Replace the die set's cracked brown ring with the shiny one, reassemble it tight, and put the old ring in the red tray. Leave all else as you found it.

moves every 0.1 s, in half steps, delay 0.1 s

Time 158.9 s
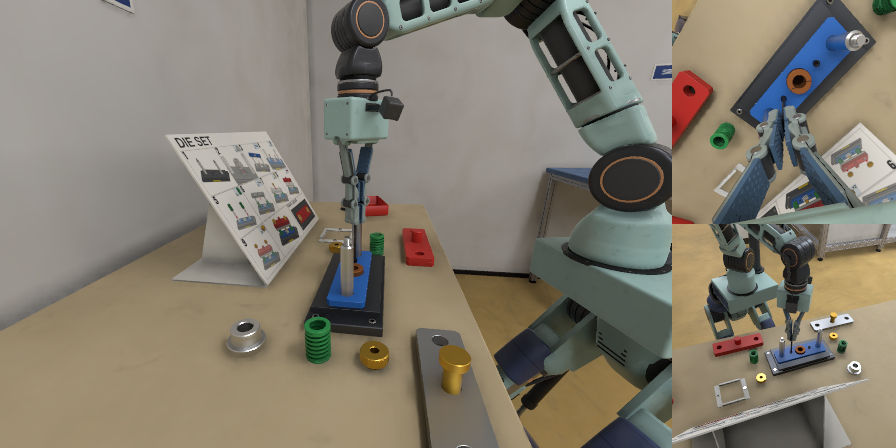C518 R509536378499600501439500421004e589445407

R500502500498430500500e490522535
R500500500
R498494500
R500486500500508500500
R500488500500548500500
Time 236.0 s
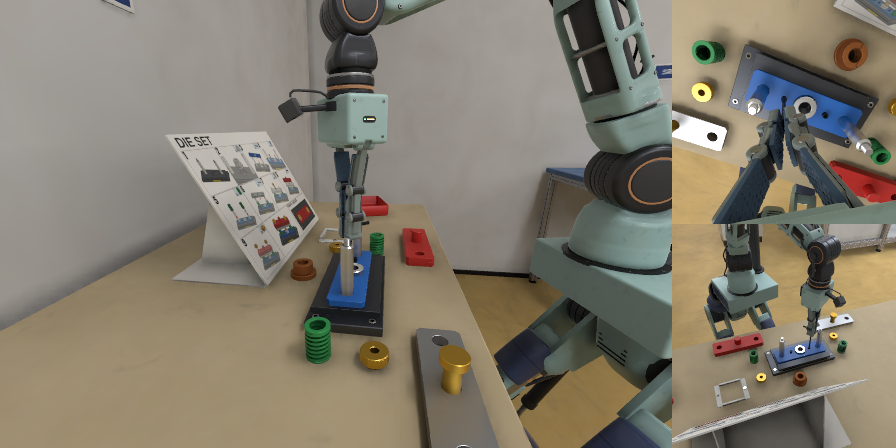C518 R505536360500600500465500594004e586440382

R500506500500610500500
R500506500500610500500
R500506500498612500500e502500492
R500506500498612500500
R500506500500612500500
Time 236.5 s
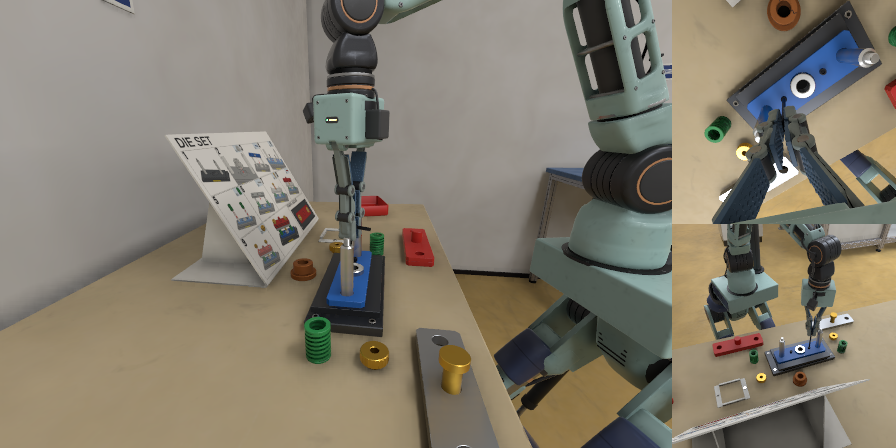C518 R505536360500600500554500584004e587440378

R500506500500610500500
R500506500500612500500
R500506500500612500500
R500506500500604500500
R502506500500566500500
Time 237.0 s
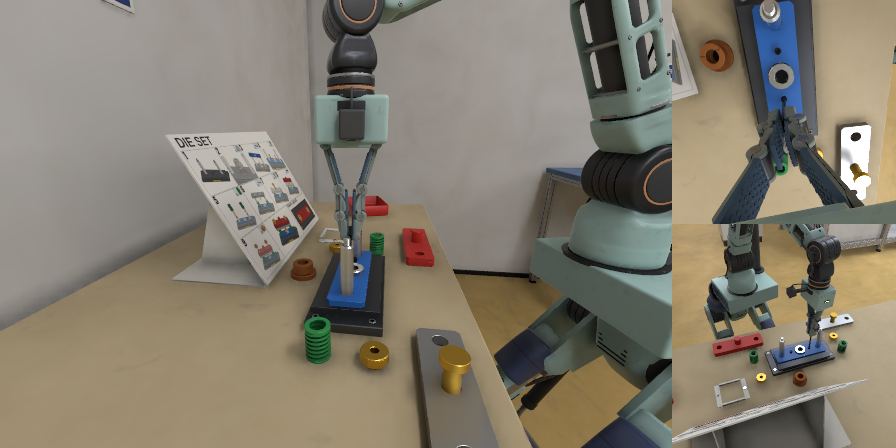C518 R505536360500600500600500497004e588439374

hold
hold
hold
R500504500500486498500
R500502500500470498500
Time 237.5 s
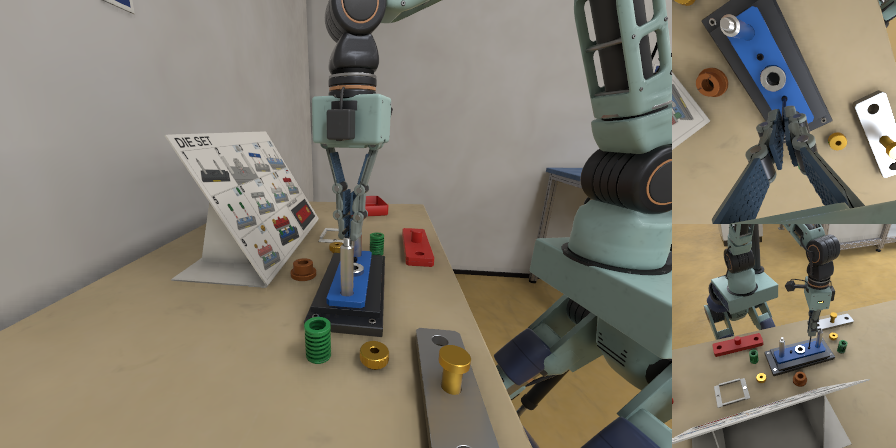C518 R505536360499600500592501460004e588439373

R500494500500474498500
R502484500500478498500
R502476500500458500500
R500474500500430500500
R500474500500410500500
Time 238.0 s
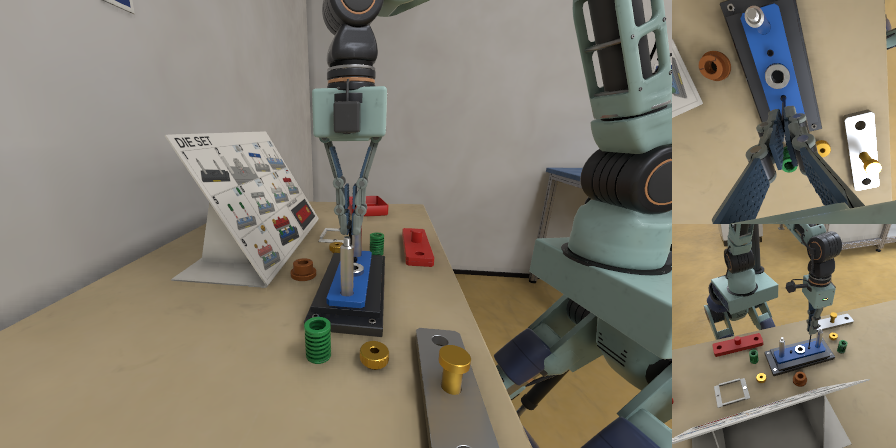C518 R505533360500600500599500488004e589439374

R498472502500400500500
R500470500500396500500e502498519
R500472502500394500500
R501476506500396500500
R502482509500396500500
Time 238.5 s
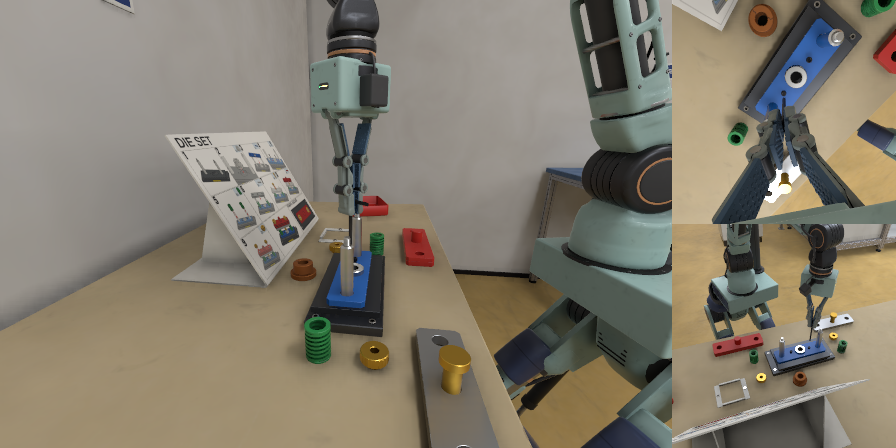C518 R505525361500600500569500573004e590438378

R505486513500396500500
R506492518500396500500
R507498522500396500500
R509500526500396500500
R510502527502396500500
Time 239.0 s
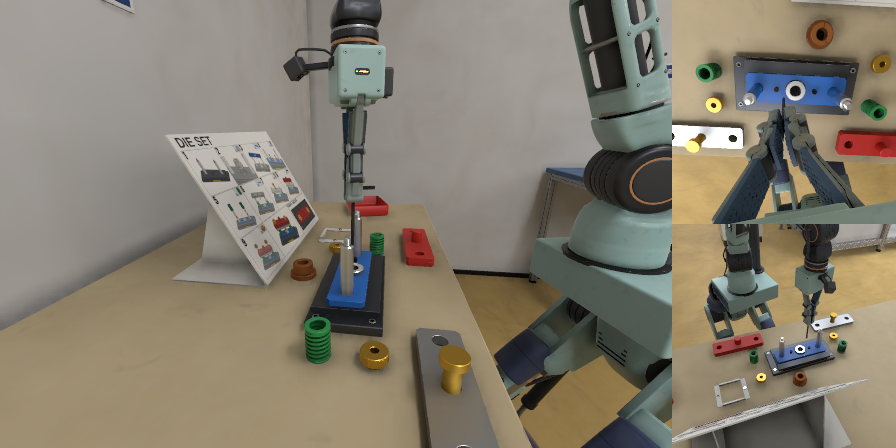C518 R507522365500600499477501597004e592438381

R510502527502396500500
R509502526502396500500
R508504528500394500500
R509506526500394500500
R509506524502394500500
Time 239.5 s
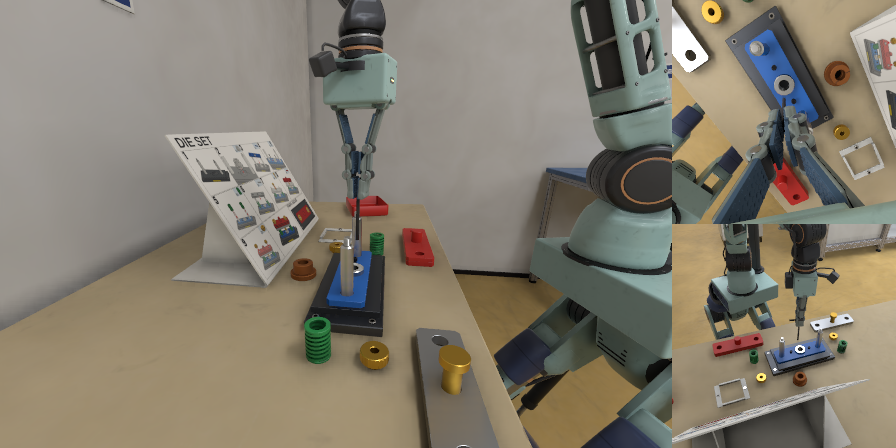C518 R509523372500600500406500534004e595437385

R508510520502396500500
R505516513500396500500e502502521
R502520509500396500500
R503524507502394500500
R502524502502400500500
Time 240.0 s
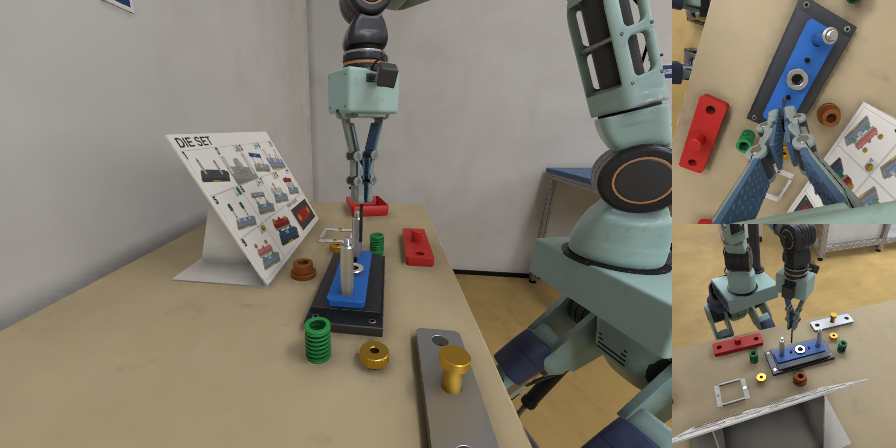C518 R511527377500600500420500440004e596437389

R500524500500410500500
R500520500500432500500
R498512500500458502500
R500504500500480502500
hold
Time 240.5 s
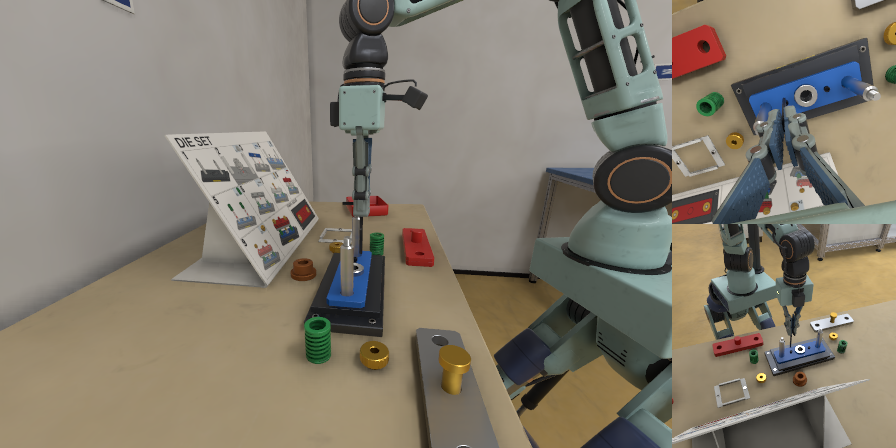C518 R511532377500600500477500403004e594438393

hold
hold
hold
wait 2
R489504502
R481510502500502498500
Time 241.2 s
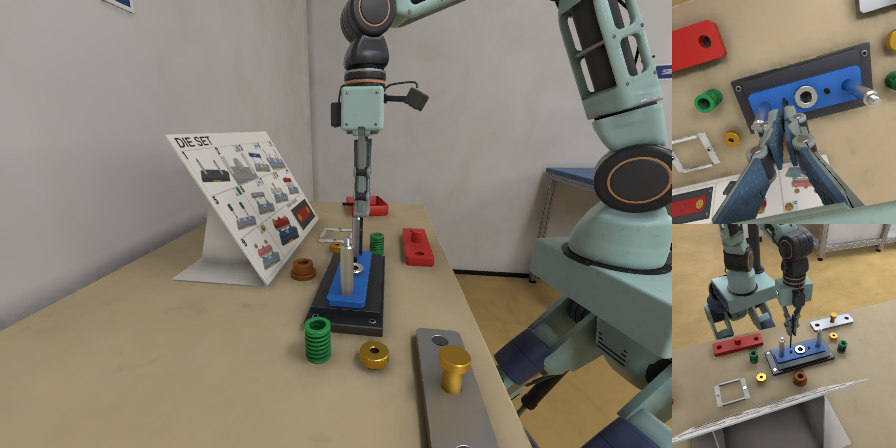C518 R511532377499600500482500402004e595438393

R485512503
R496508501
R500504500
R500506500
R500508500
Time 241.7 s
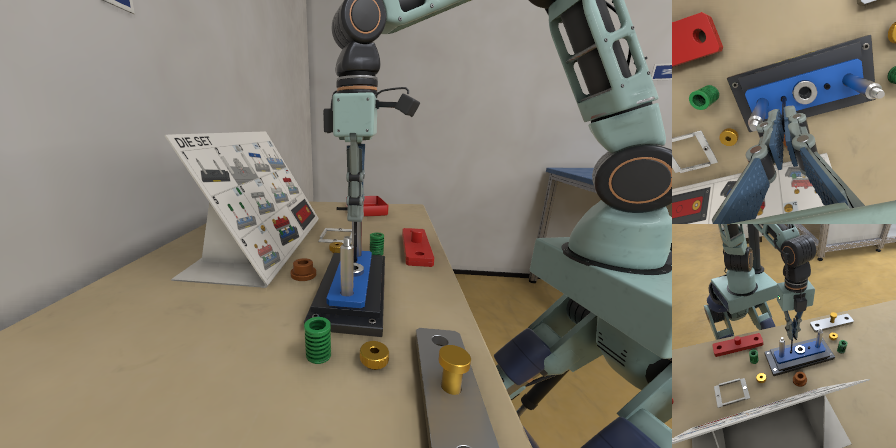C518 R508534378500600500481500402004e591440394

R500510500
hold
hold
R500504500500550500500
R500504500500598500500
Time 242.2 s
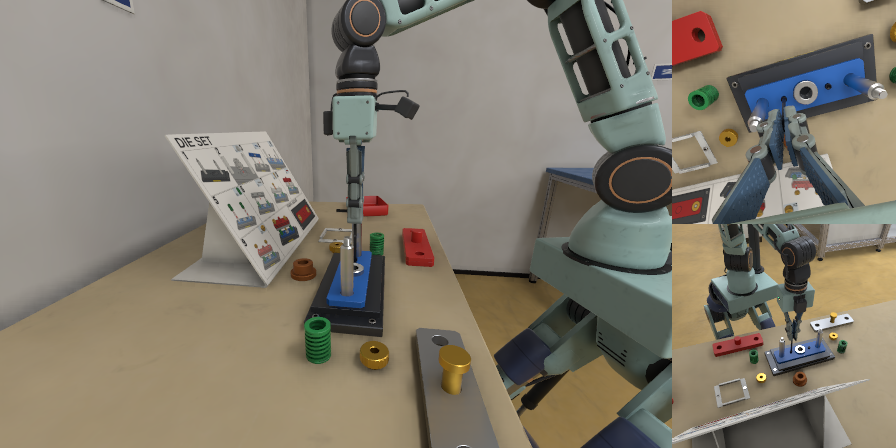C518 R508535378500600500481500402004e591440394

R500504498500616500500
R500504500500616500500
R500504500498618500500
R500504500498618500500
R500504498500620500500
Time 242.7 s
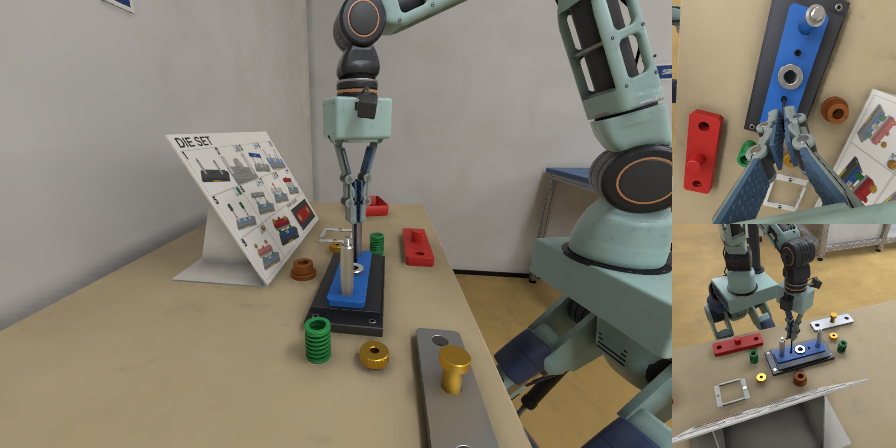C518 R508535378500600500403500475004e591439389

R500504498500618500500
R500504500498616500500
R500504500498618500500
R500504498500618498500
R500504498500618498500e495502495
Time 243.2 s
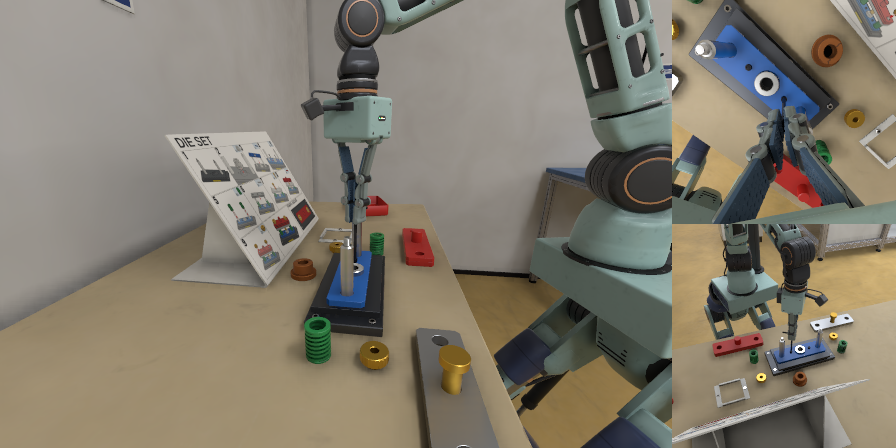C518 R509535378500600500434500575004e592438384

R500504500498618500500
R500504500498618500500
R500504500498616500500
R500504500500616500500
R500504500500618500500
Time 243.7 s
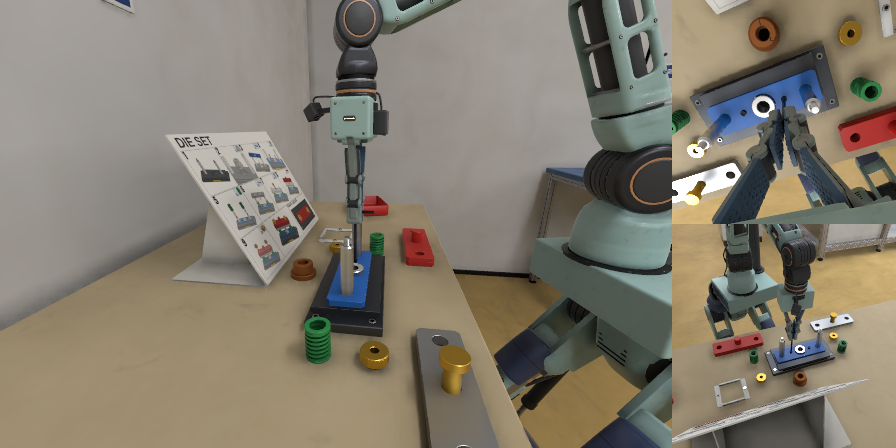C518 R508535378500600500527500596004e591438382

R500504500500618500500
R500504500498618500500
R500504500500618500500
R500504500500618500500
R500504500500618500500
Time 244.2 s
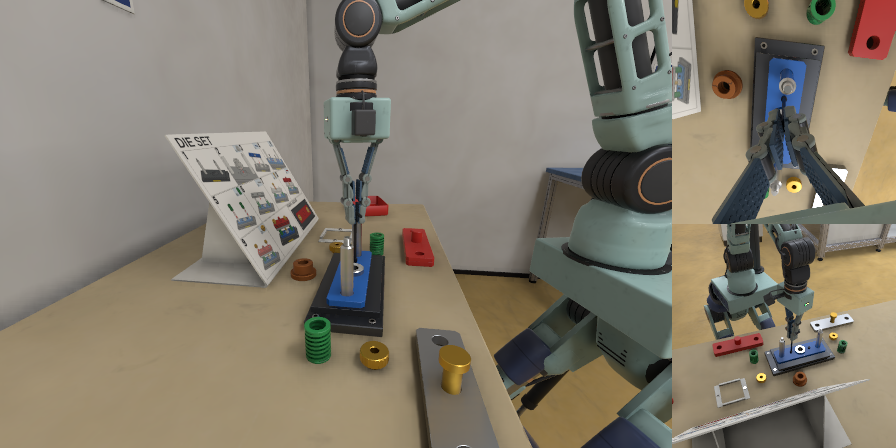C518 R508535378500600500600500509004e591438378

R500504500500618500500
R500504500500610500500
R500504500500568500500
R500504500500526500500
R500496500
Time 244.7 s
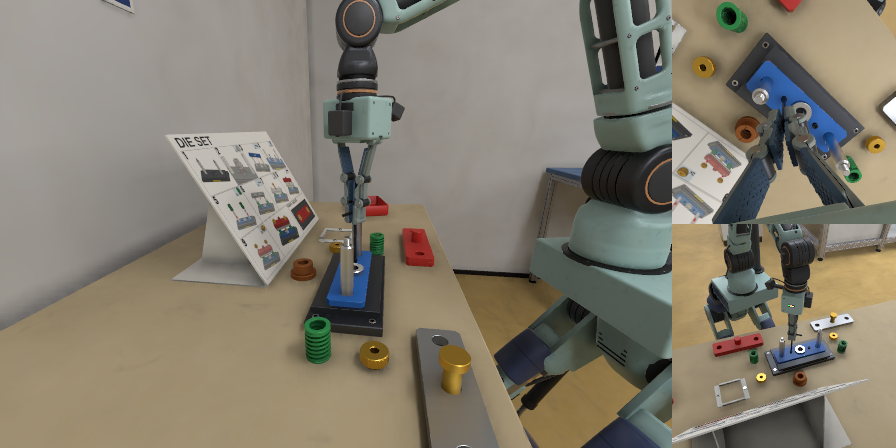C518 R508535378499600500573500432004e592437375

R500490500500492500500
R500488500500450500500
R500494500500408500500
R500500500500388500500
R500500500500386500500
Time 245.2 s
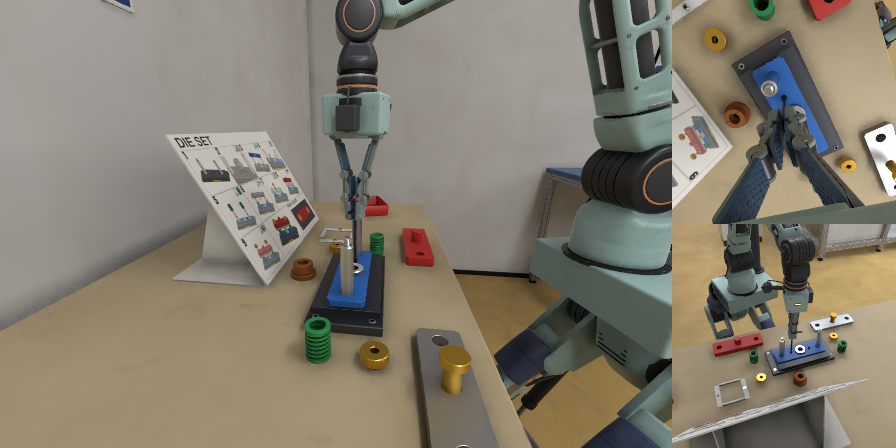C518 R508534378500600499595500470004e592437376

R500500500500384500500
R500500500500384500500e496502518
R500500500500382500500
R500500500500384500500
R500500498500384500500
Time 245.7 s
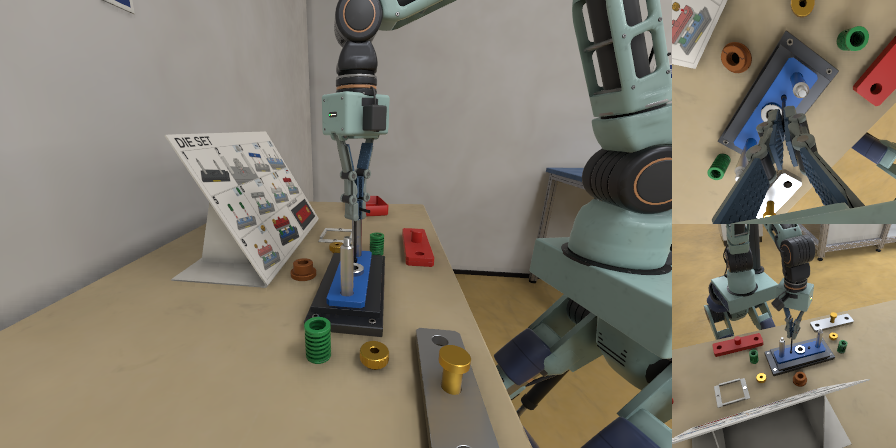C518 R508534378500600499570501571004e592437380

R500500500500384500500
R500500500500384500500
R500500500500382500500
R500500500502384500500
R500500500502384500500
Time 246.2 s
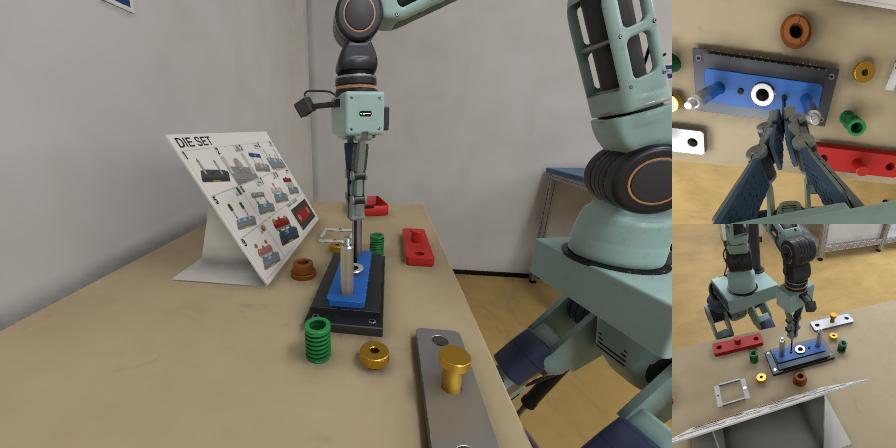C518 R508534378501600500468500595004e592438383

R500502500500384500500
R500502500500384500500
R500500500500384500500
R500498500500384500500
R500500500500384500500e499502522
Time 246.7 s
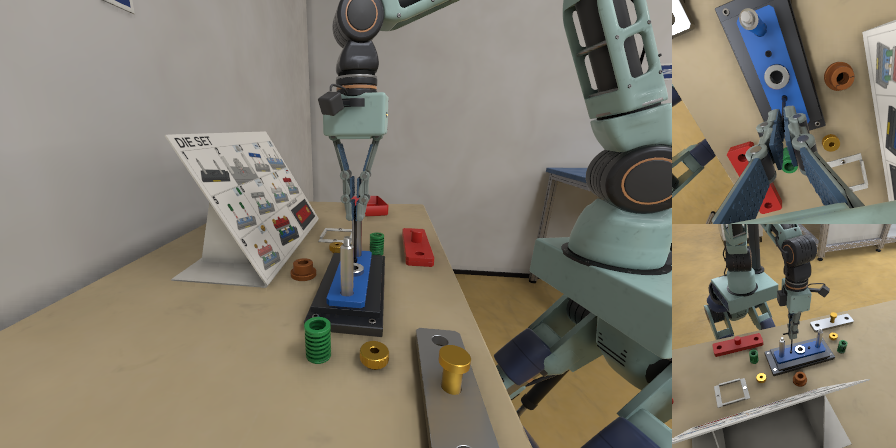C518 R509534378500600500401500514004e592438386

R500500500500384500500
R500500502500384500500
R500500500500382500500
R500500500500384500500
R502500500500392500500
